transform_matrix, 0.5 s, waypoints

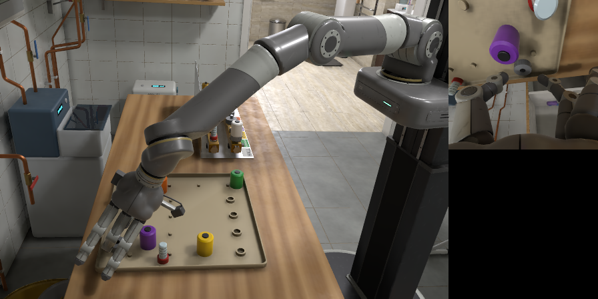R 877 172 50, 39 -19 -90, 47 88 1, 60, tips 0 -42 176, 30 124 157, 0 40 178, -30 125 157. Base. Camera 891 944 677, -28 -84 -47, -96 28 6
matrix: -0.792 0.467 0.393 0.877 0.426 0.884 -0.193 0.172 -0.437 0.014 -0.899 0.050; gripper: 0.060; thumb: 0.000 -0.042 0.176; index: 0.030 0.124 0.157; middle: 0.000 0.040 0.178; ring: -0.030 0.125 0.157
base: 0.000 0.000 0.000

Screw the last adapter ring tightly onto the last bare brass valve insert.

matrix: -0.792 0.467 0.394 0.878 0.426 0.884 -0.192 0.170 -0.438 0.016 -0.899 0.050; thumb: 0.000 -0.043 0.176; middle: 0.000 0.041 0.178
